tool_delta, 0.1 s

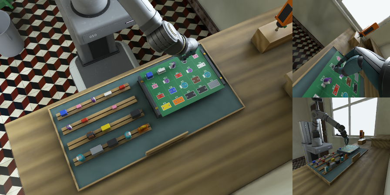R 132 722 446, 0 100 0, 90 0 44, 3, tips 13 28 104, 13 49 105, 5 38 53. Base. Camera 796, 0 92 38, 100 -1 0

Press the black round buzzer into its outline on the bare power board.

R501503508500500500497t501511497i502489496m500500500 B500500500
